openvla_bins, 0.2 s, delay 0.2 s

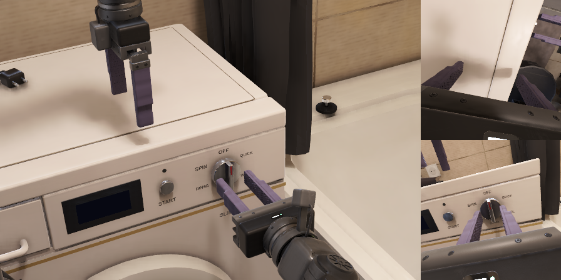R 41 70 1109, -42 -46 78, 91 -26 33, 38. L -123 -60 1090, 5 86 52, 42 45 -79, 110. Camera 1406, -5 -85 -52

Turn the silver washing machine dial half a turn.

127 127 131 128 128 128 0 128 128 128 128 128 128 255
